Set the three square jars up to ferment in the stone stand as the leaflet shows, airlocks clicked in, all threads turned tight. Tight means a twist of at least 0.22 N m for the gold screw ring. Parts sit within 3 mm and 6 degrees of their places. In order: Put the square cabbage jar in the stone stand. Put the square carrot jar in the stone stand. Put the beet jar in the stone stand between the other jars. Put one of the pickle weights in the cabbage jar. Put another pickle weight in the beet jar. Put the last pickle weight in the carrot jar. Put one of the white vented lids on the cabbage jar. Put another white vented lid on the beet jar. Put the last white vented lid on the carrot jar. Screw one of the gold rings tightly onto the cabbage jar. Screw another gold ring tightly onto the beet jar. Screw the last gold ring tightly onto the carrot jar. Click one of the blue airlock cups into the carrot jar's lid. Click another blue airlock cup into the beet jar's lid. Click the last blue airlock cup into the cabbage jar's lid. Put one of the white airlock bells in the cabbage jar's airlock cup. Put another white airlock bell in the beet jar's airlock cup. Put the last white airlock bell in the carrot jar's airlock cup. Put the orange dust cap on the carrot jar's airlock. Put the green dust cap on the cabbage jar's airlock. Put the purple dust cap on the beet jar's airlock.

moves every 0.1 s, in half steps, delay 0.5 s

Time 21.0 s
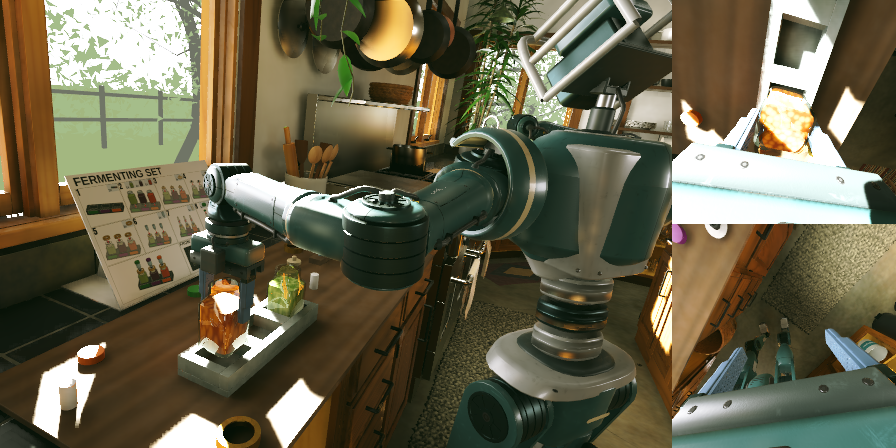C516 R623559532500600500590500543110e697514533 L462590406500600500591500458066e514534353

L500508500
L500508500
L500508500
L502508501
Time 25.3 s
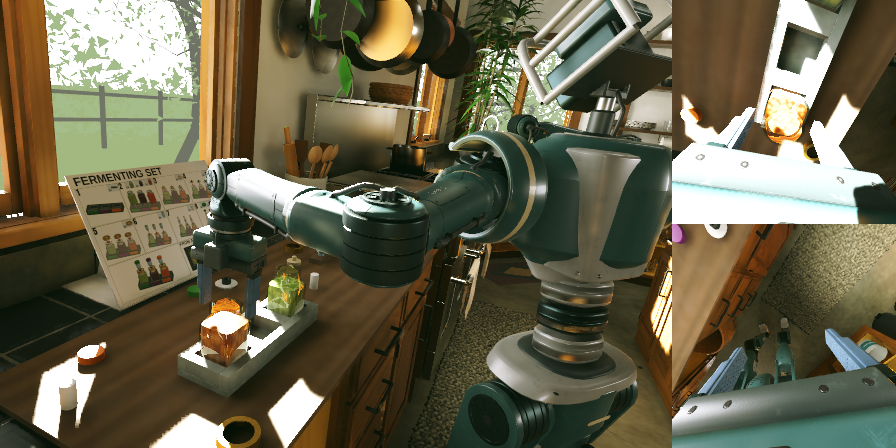C516 R623559532500600500590500543110e697515533 L463583410500600502594500465078e512533354

L498500625500456500500
L499500623503454500500
L499500623503454500500
L498500622500452500500
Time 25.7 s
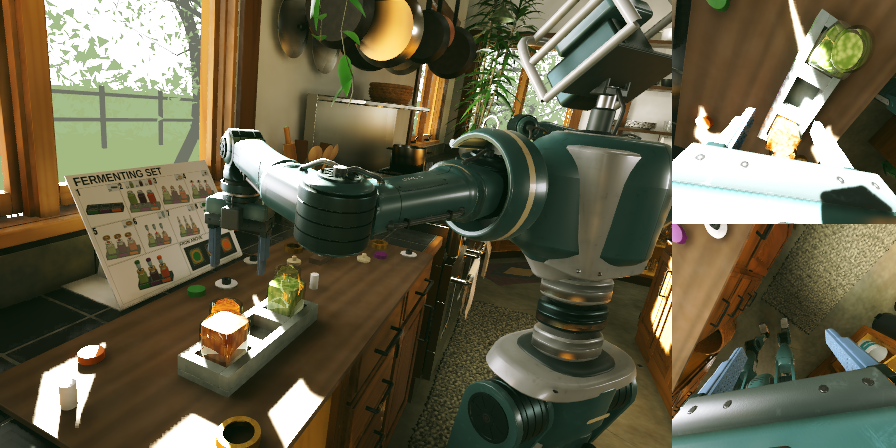C516 R623559532500600500590500543110e697515533 L462578434500600501599500488083e497529369

L496500624500452500500
L498500625502454501500e484488616
L498500622502454501500e493482618
L496498624502456501500e503488619
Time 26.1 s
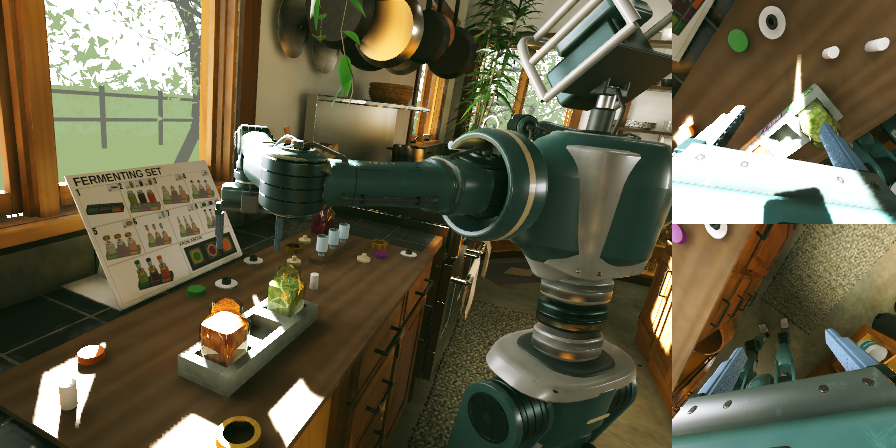C516 R623559532500600500590500543110e697515533 L462579461501600501598499522104e485526390

L496498624502458501500e513496625
L498502622502460501500e525500630
L497504619502464501500e539500632
L498506604502472501500
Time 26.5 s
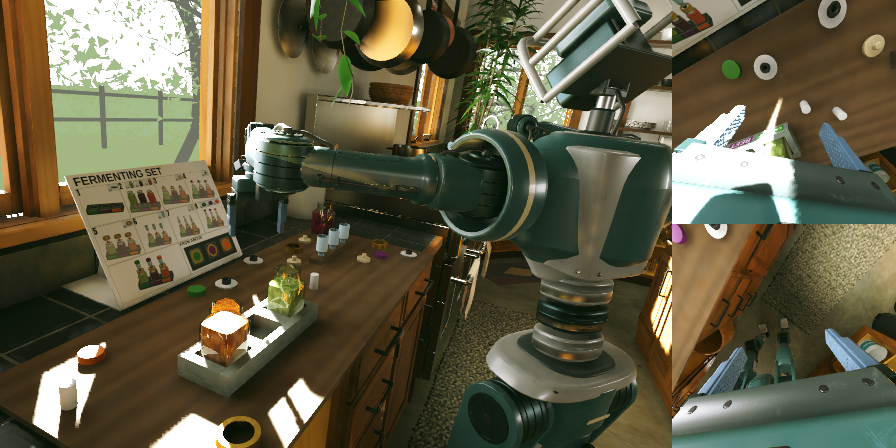C516 R623559532500600500590500543110e697515533 L461579488501600501584499554104e481524416

L496510581500480503500
L495510549500488503500
L497504519
hold
